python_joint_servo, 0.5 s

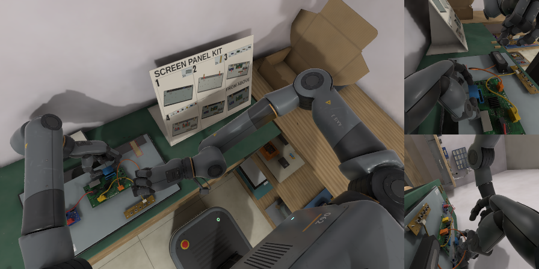R joints 80 39 -106 107 -63 -30 114, 433 182 114, 56 54 -63, -14 81 57, 11, tips 17 28 107, 26 65 109, 6 44 75, -13 40 67. L joints 47 47 -37 66 106 -100 -47, 534 251 40, -56 -1 -83, -15 98 9, 15, tips 17 -24 108, 26 -67 110, 6 -45 67, -13 -42 60. Torso joints 617. Base. Camera 280 196 733, 27 -38 -89, -54 -82 18
right.servo_j([1.395, 0.688, -1.858, 1.871, -1.107, -0.525, 1.982])
right.gripper.move(0.011)
right.move_thumb(0.017, 0.028, 0.107)
right.move_index(0.026, 0.065, 0.109)
right.move_middle(0.006, 0.044, 0.075)
right.move_ring(-0.013, 0.040, 0.067)
left.servo_j([0.820, 0.821, -0.646, 1.150, 1.846, -1.746, -0.821])
left.gripper.move(0.015)
left.move_thumb(0.017, -0.024, 0.108)
left.move_index(0.026, -0.067, 0.110)
left.move_middle(0.006, -0.045, 0.067)
left.move_ring(-0.013, -0.042, 0.060)
torso.move(0.617)
base.move(0.000, 0.000, 0.000)

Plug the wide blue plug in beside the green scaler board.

right.move_thumb(0.017, 0.027, 0.107)
right.move_index(0.025, 0.066, 0.110)
right.move_middle(0.006, 0.044, 0.074)
right.move_ring(-0.013, 0.040, 0.066)
left.servo_j([0.785, 0.831, -0.646, 1.176, 1.867, -1.767, -0.792])
left.gripper.move(0.000)
left.move_thumb(0.018, -0.027, 0.107)
left.move_index(0.026, -0.061, 0.108)
left.move_middle(0.006, -0.045, 0.066)
left.move_ring(-0.014, -0.042, 0.059)
